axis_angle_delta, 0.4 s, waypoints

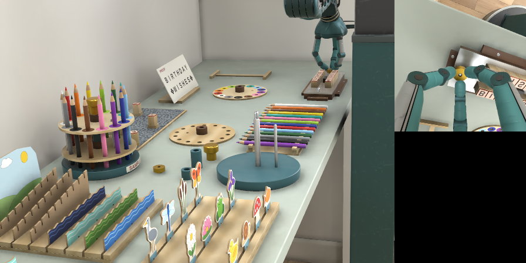R 37 -410 44, 0 0 -100, 24 97 0, 16, tips 0 -17 152, 15 8 153, -14 8 151. Base. Camera -179 1640 515, 30 -90 -31, -95 -29 -6

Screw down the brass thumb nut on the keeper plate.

position: 0.0 0.0 -0.6; rotation: 0.00 0.00 -1.00 41.6; gripper: 1.6; thumb: 0.0 0.1 0.0; index: 0.1 0.0 0.1; middle: -0.1 0.1 0.2
base: 0.1 0.0 0.0
